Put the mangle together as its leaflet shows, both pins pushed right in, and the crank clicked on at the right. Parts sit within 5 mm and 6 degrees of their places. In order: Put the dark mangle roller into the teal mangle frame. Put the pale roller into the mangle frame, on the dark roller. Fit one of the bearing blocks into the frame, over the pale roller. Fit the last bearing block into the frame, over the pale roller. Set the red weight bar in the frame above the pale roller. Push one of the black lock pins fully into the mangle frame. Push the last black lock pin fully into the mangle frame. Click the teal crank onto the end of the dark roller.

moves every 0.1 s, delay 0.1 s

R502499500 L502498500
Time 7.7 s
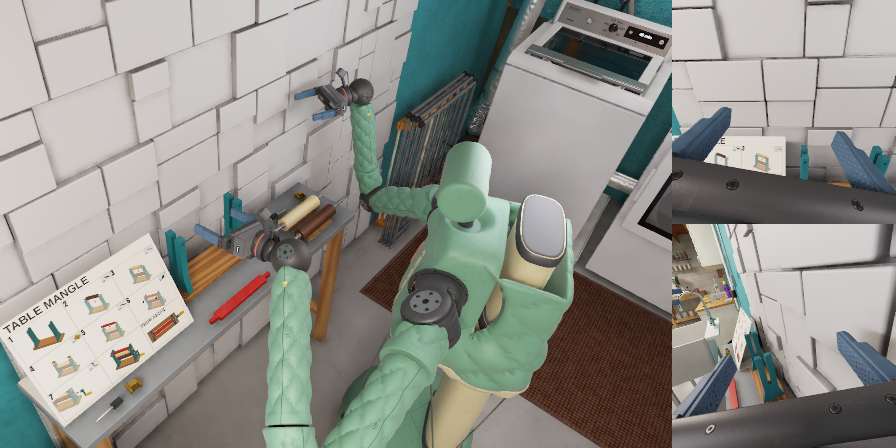C542 R503720629415507448447493585110e582836666 L457712479416507554554525580110e522763338

R502497501 L502497501
R501494501e499497498 L502494501e496498503
R501489501e499492498 L501489501e497492502
R502484500e500487498 L501484500e498487502
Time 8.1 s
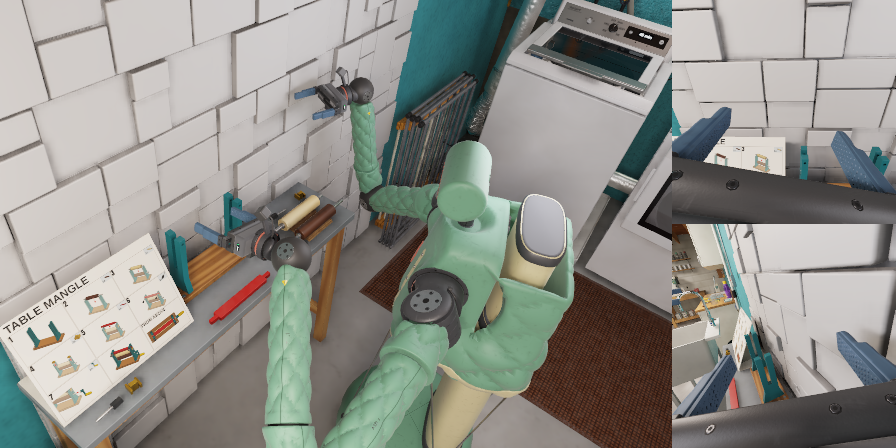C542 R503719629415507448447493585110e582835666 L458710480416507554554525580110e521762339

R502480500e500483499 L502479500e496484503
R502476500e498479500 L502475500e494483504
R501473501e497476501 L502472501e492482505
R501474501e498477500 L501473501e494482504
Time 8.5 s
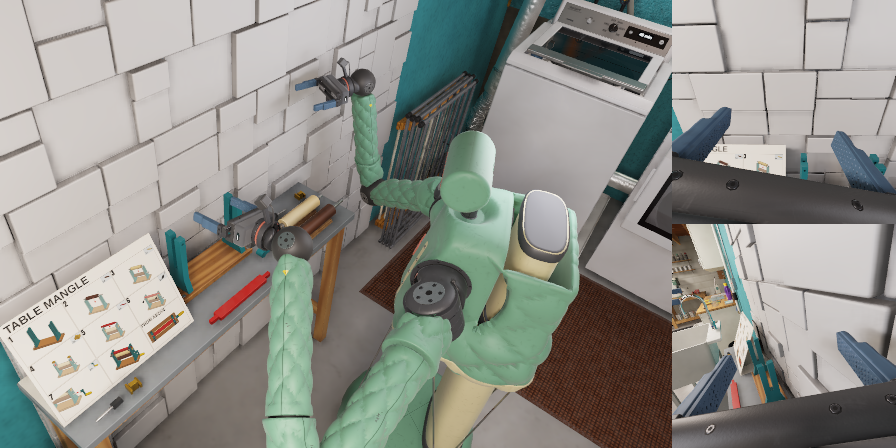C542 R503710629415507448447493585110e582828666 L458701479416507554554525580110e521755339

R501477501e500480498 L501477500e497481502
R502476500e500479498 L502476500e497480502
R502476500e500479498 L502476500e497479502
R502475501e499478499 L502475501e496479503
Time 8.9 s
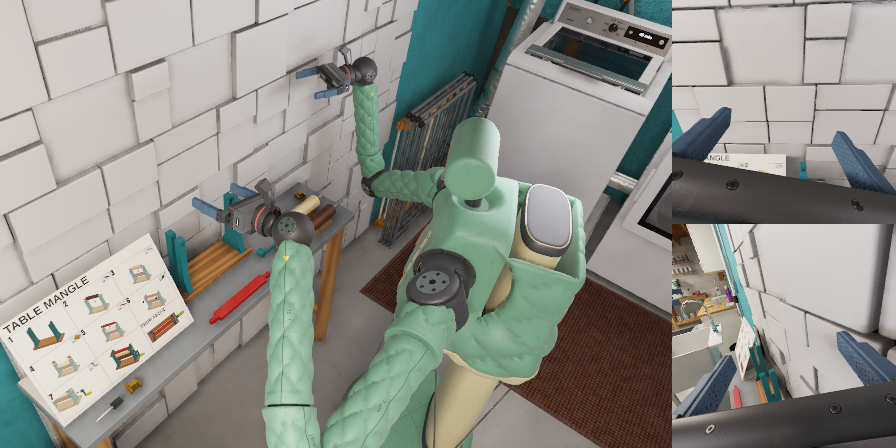C542 R503700629415507448447493585110e582817667 L458691479416507554554525580110e521745339

R502477501e499479498 L501476501e496480503
R502477501e499480498 L501476501e496481503
R501477500e499480498 L502477500e496481503
R501476500e499479499 L502476500e496480503
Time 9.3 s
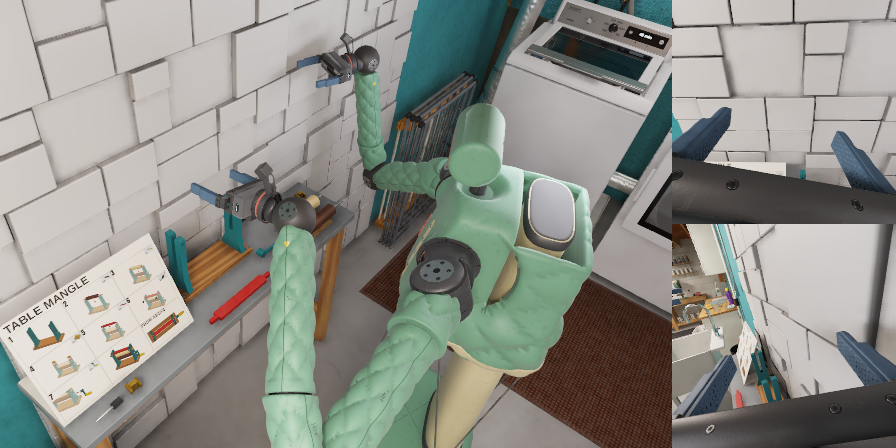C542 R503690629415507448447493585110e582808667 L457682480416507554554525580110e520735339

R502476500e499479499 L502476500e496481503
R502477501e499479499 L502476500e496481503
R502479501e500482498 L502478501e496482503
R502479501e500481498 L502478501e496482503
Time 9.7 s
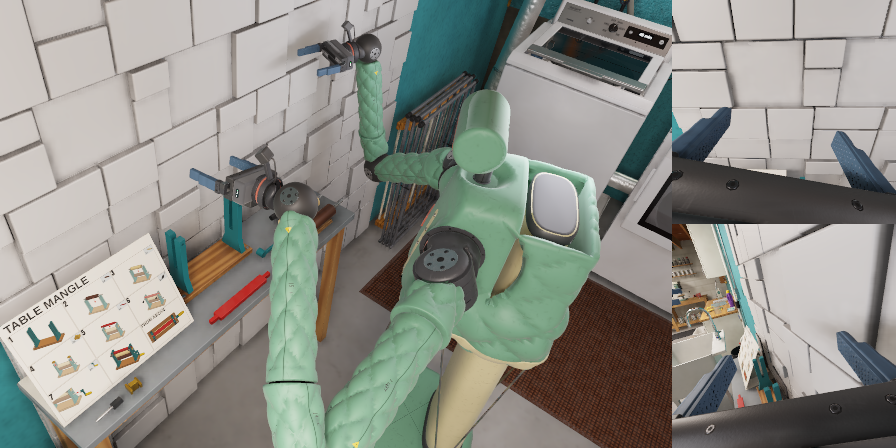C542 R503681629415507448447493585110e582798667 L458672479416507554554525580110e521726339

R502478501e499480498 L502477501e496482503
R501476500e499479499 L501476500e496481503
R501477500e499480498 L501477500e496481503
R502476501e499479498 L502476500e496481503
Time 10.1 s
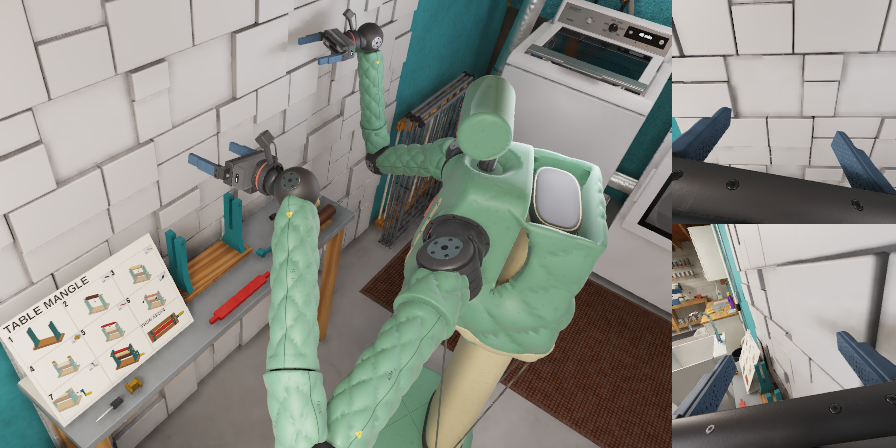C542 R503672629415507448447493585110e582789667 L457663480416507554554525580110e521717339

R502477501e499480498 L502476500e496481503
R502478501e500481498 L502477501e496481503
R502483500e501485496 L502482501e498482501
R502487500e501489495 L502487501e499486501
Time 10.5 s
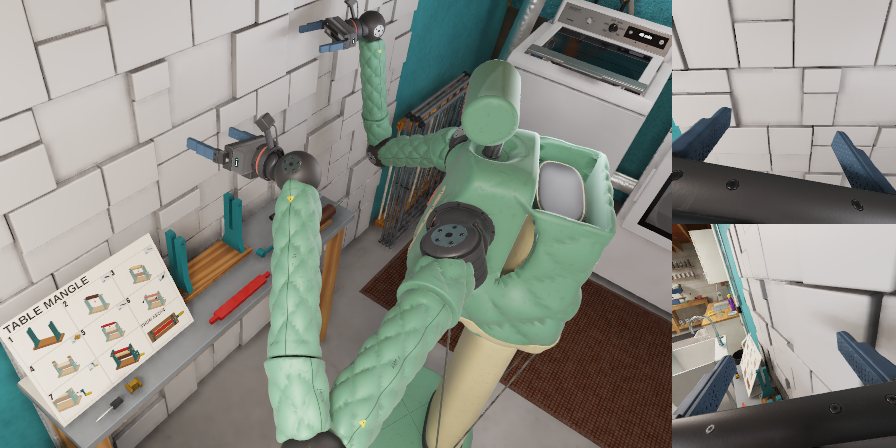C542 R503663629415507448447493585110e582780667 L457654480416507554554525580110e521707339

R502492501e500494496 L502492500e498493502
Re499499498
hold
R501498500
